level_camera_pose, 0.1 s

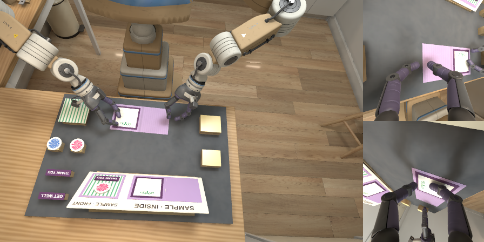R -179 686 299, 53 79 -31, 4 34 94, 25, tips 0 -21 146, 0 20 146. L 34 670 310, -40 82 -40, -91 -42 4, 16, tips 0 16 146, 0 -16 146. Base. Camera 718, 9 91 40, 100 -10 0
R455671325553579469504534594025t500500500i500500500 L508668327460582460409458504016t500500500i500500500 B500500500

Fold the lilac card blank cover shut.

R455673325552580469504534594029i500505502 L508668328460582460409458504015t500499500
